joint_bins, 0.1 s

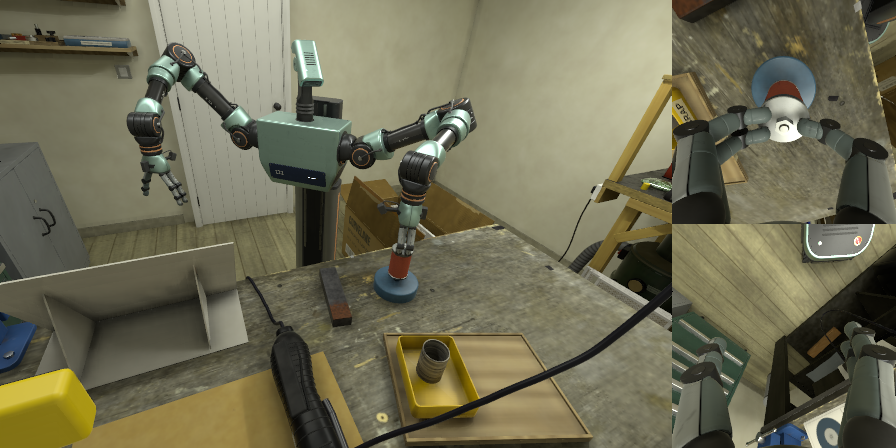R joints -9 140 119 -48 59 112, 411 -361 146, 0 0 -100, 0 100 0, 126, tips 0 -75 146, 12 74 147, -12 74 147. L joints -3 120 112 -63 76 -154, 411 439 148, -1 0 -100, -99 -12 1, 25, tips 0 22 130, 12 -20 130, -12 -21 130. Torso joints 639. Base. Camera 1131 444 636, -82 -23 -52, -30 95 6

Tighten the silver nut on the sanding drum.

128 128 128 128 128 128 255 128 128 128 128 128 128 128 128 128 128 129 128 129 128 167 51 128 128 128 128 128 128 128 128 128 128 128 128 128
